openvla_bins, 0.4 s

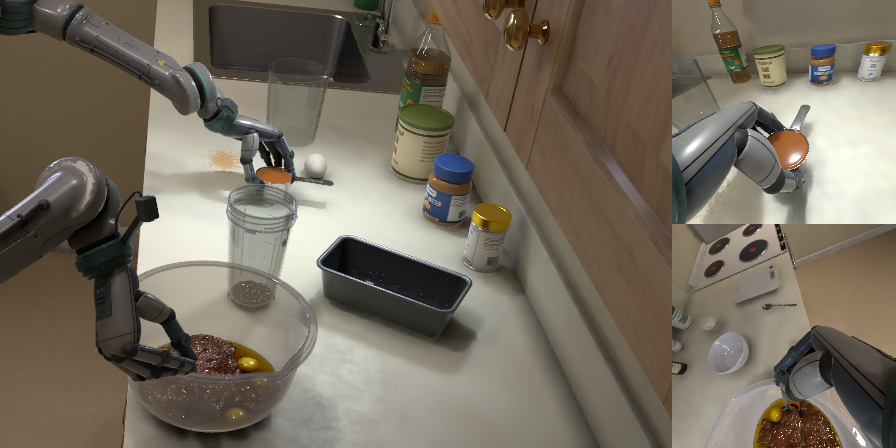R -171 156 1211, 70 53 48, -26 82 -51, 0, tips 15 43 121, 22 53 121, 4 52 124, -12 55 117, -27 61 107. L -111 -79 1896, 26 96 15, -75 29 -60, 60, tips 15 -10 123, 21 -85 123, 5 -84 123, -12 -78 120, -28 -79 107. Camera 916, 14 -86 -49

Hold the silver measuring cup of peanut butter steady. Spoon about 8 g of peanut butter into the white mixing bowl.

129 113 112 126 124 126 2 128 128 128 128 128 128 128 128 128 128 128 128 128 128 128 128 128 128 128 128 128 121 128 127 127 128 128 128 128 129 127 128 128 128 128 128 128
